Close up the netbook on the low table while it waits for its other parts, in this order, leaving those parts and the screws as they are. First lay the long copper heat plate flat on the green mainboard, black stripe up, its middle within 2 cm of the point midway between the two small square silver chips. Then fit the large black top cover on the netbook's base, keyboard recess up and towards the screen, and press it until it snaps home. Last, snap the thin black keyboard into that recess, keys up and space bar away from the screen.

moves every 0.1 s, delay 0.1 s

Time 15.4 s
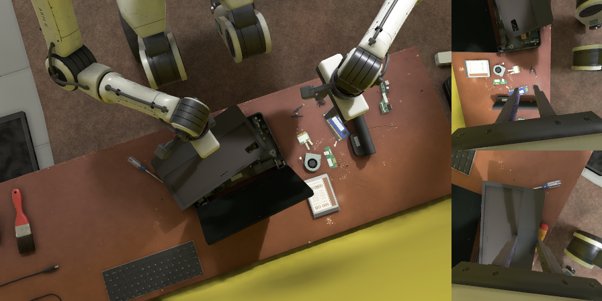C582 R486764295499600501445499584053e421716327 L560747313500600500458500591039e596686379

R521515503499507499500e516502506
R508514501
R502507501
hold
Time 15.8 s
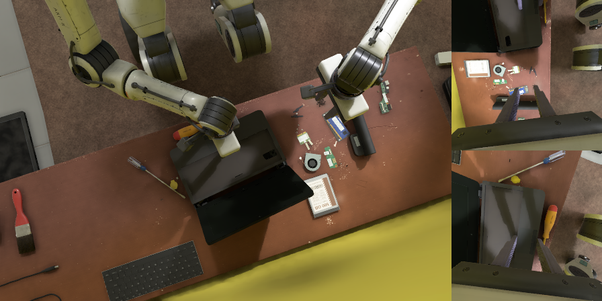C582 R497769297500600500457500590053e431716329 L560747313500600500458500591039e596686379

hold
R500504499
R500508499
R499506500
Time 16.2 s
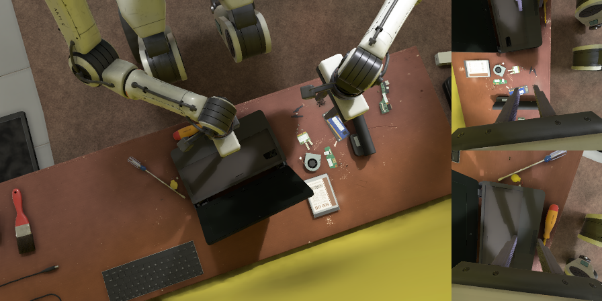C582 R497770297500600500456500590053e430716329 L560747313500600500458500591039e596686379

R500503500499499500500
R500502500500501500500
R500502500500502500500
R500503501500501501500
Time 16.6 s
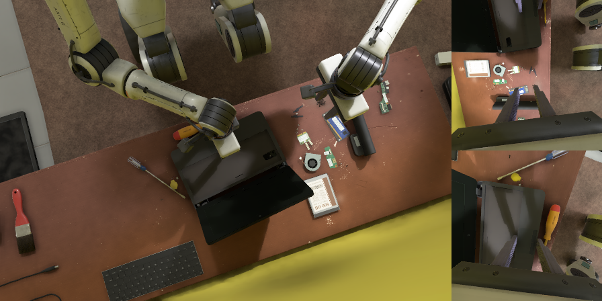C582 R497772297500600500457500590053e430717330 L560747313500600500458500591039e596686379

R500505501501500501500
R499508501
R499512501
R499515501
